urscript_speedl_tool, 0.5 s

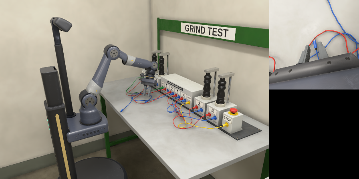R 58 672 1581, -23 90 -37, -85 0 53, 28. Base. Camera 1581, -2 37 93, 100 5 0

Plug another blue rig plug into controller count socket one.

speedl(in_tool([-0.007, 0.000, 0.026, -0.04, -0.02, 0.08]), a=5)
rq_move(190)
set_base([0.000, 0.000, 0.000])
